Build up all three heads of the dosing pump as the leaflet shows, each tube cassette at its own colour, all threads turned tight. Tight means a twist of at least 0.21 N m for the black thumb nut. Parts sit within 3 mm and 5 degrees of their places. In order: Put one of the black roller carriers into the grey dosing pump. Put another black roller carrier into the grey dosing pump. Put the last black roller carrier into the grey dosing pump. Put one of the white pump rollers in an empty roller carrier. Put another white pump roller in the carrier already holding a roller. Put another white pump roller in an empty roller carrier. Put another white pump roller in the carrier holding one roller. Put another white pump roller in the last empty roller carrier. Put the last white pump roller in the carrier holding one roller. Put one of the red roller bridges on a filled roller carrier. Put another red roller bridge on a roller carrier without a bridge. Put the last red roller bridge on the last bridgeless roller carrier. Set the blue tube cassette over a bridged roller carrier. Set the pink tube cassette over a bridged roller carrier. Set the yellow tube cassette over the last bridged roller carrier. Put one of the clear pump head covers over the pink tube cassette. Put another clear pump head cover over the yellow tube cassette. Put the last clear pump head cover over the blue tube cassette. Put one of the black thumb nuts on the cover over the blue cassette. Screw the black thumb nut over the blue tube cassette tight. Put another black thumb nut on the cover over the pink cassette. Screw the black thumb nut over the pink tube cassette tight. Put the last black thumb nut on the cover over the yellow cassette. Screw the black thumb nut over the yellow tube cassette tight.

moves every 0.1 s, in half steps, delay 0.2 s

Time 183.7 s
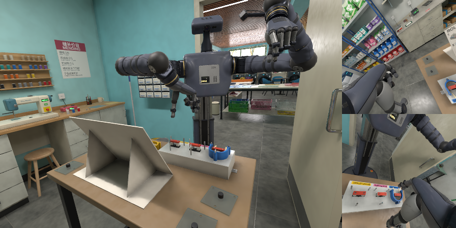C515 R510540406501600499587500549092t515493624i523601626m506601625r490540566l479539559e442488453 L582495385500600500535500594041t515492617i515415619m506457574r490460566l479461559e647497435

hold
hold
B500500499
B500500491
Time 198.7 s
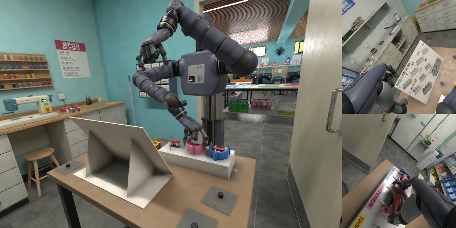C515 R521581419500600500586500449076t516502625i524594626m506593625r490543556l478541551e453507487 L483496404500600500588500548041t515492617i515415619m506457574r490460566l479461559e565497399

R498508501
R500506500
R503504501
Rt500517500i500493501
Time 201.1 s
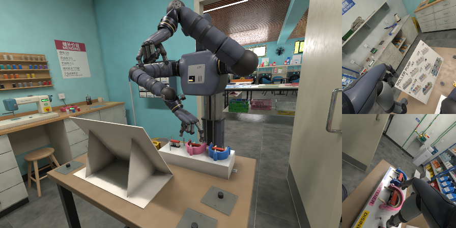C515 R511572425500600500576500435093t515493624i524601626m506601625r490540566l479539559e445495493 L483496404500600500588500548041t515492617i515415619m506457574r490460566l479461559e565497399

R410502560500530500500
R413510561502530499500
R414514560502530499500
R413518559500530500500e457506585
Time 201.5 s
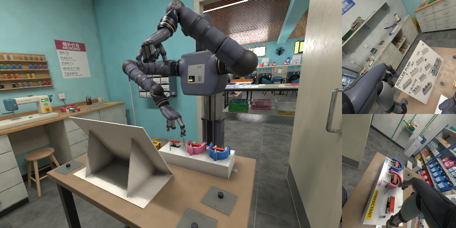C515 R494572437500600499562500422093t515493624i524601626m506601625r490541566l479539559e432488509 L483496404500600500588500548041t515492617i515415619m506457574r490460566l479461559e565497399

R412522560500530500500e462512589
R413528559500528500500
R419534556501528502500
R432540546501526502500
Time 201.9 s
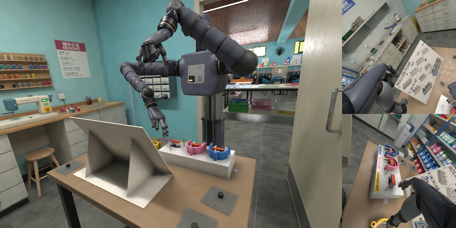C515 R475577449500600499543499410093t515493624i524601626m506601625r490541566l479539559e424491529 L483496404500600500588500548041t515492617i515415619m506457574r490460566l479461559e565497399

R448544535502522499500
R469540522502516499500
R485532510501510502500
R495518503499506503500
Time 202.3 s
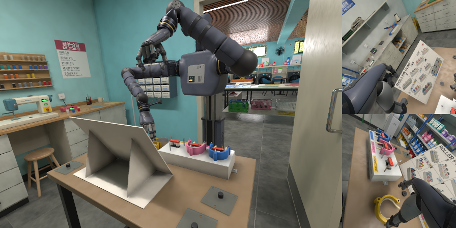C515 R463586458501600500527500404093t515493624i524601626m506601625r490541566l479539559e421499541 L483496404500600500588500548041t515492617i515415619m506457574r490460566l479461559e565497399

R500506500
hold
hold
R500518500
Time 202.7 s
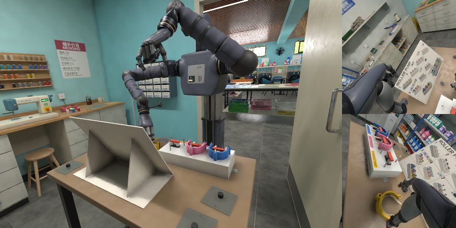C515 R463588458500600499525500403093t515493624i524601626m506601625r490541566l479539559e421501543 L483496404500600500588500548041t515492617i515415619m506457574r490460566l479461559e565497399

R500536500
R500542500
R500536500
R500528500
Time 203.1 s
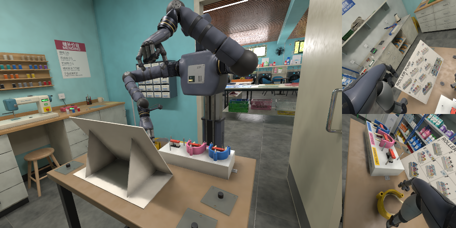C515 R463595458500600500525500403093t515493624i524601626m506601625r490541566l479539559e422506542 L483496404500600500588500548041t515492617i515415619m506457574r490460566l479461559e565497399

R501518502
R501510502
R500502500
hold
